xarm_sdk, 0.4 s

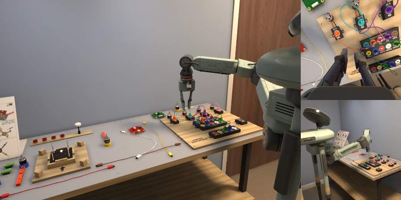R 753 47 142, 3 -1 -100, -39 -92 0, 19. Base. Camera -175 632 539, 88 -35 -31, -39 -92 -5
arm.set_servo_cartesian([753.4, 47.0, 141.9, 180.0, -1.7, -23.0])
arm.set_gripper_position(136)
base.move(0.0, 0.0, 0.0)

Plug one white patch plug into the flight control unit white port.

arm.set_servo_cartesian([700.8, 167.9, 136.3, 179.9, -0.8, -37.7])
